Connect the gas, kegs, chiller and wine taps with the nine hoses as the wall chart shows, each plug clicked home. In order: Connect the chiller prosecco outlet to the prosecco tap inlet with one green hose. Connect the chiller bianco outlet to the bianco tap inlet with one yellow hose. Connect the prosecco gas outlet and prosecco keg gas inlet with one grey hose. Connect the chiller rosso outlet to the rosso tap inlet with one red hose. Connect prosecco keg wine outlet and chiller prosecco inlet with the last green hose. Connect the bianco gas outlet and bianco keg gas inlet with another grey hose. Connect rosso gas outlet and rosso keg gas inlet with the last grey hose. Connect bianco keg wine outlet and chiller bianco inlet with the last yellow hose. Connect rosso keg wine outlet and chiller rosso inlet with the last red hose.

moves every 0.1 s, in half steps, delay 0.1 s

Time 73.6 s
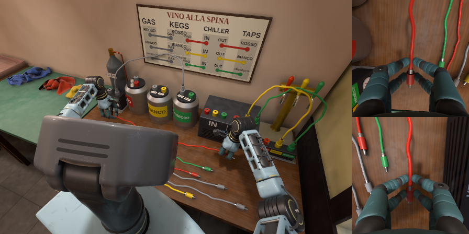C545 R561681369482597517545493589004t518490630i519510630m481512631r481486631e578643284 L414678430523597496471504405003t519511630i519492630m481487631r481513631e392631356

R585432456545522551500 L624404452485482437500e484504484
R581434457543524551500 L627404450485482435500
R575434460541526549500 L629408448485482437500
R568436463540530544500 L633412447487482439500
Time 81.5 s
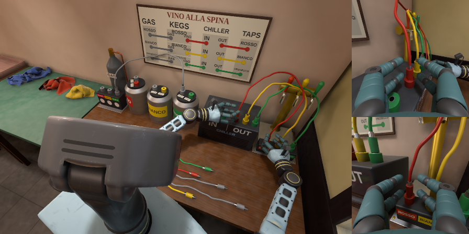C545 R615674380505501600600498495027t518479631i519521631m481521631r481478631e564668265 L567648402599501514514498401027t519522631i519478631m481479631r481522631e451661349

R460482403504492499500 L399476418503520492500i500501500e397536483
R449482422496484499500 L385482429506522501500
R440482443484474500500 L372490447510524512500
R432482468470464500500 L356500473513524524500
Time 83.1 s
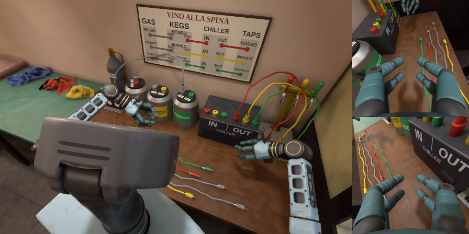C545 R569667363441569542573523565026t518479631i519521631m481521631r481479631e585650268 L466654396574565482463516408025t519521631i519479631m481479631r481521631e383637344

R422530497474460460500 L351558521512504554500
R420542496481462453500 L355570521512498556500
R418546496485462449500 L357576524514496559500
R418550496487462448500 L357578524514494559500
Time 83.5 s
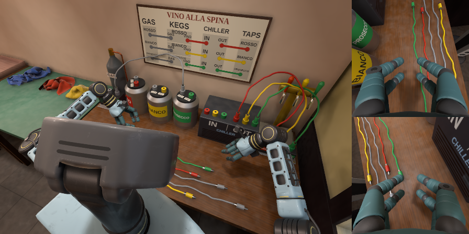C545 R556674363454587519562515577026t518479631i519521631m481521631r481479631e582646278 L442666400551585487459511409025t519521631i519479631m481479631r481521631e379634340

R416550496488462446500 L357580524514494559500
R418552494488462446500 L359582524512494558500e486486484
R420554494489464448500 L363582524512494558500e488484488
R428554494491468454500 L378578520511494552500e489484490
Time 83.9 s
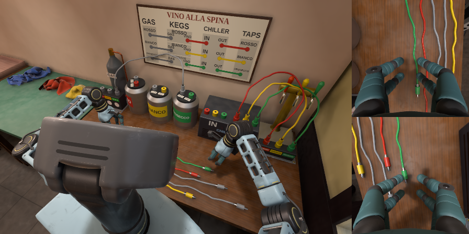C545 R543683362481598505546504589026t518479631i519521631m481521631r481479631e575644287 L418680404522597495460504409025t519521631i519479631m481479631r481521631e377633337

R440552495491472462500 L396572517510494544500
R458544496494480473500 L426558511508496531500
R474534496496488483500 L453544505505498521500
R488520496 L476524500
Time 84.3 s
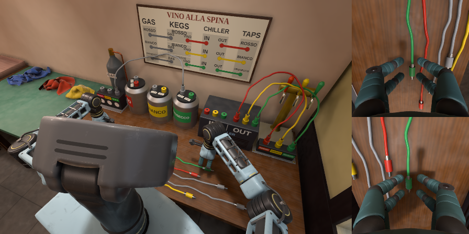C545 R535692362499600499534501594026t518479631i519521631m481521631r481479631e568644293 L403691407502600499461500408025t519521631i519479631m481479631r481521631e376631336

L490510499
L496502497502500502500
hold
hold
hold
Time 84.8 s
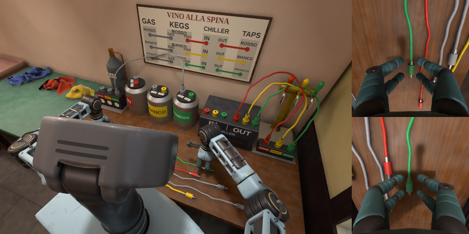C545 R534693362500600499534501594026t518479631i519521631m481521631r481479631e567645293 L402693408499600500461500408025t519521631i519479631m481479631r481521631e376632336

hold
L503498496
L505498497
hold
L503498496
hold
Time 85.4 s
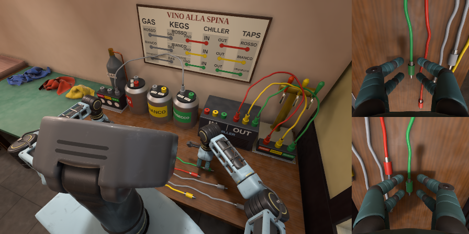C545 R534693361500600499534501594026t518479631i519521631m481521631r481479631e567645293 L402693407499600500461500408025t519521631i519479631m481479631r481521631e376632336

R501500496
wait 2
R501506496500494500500 L504504499500494500500
R501516494502490500500 L506514499500488500500
R501528492502488500500 L506526501500484498500
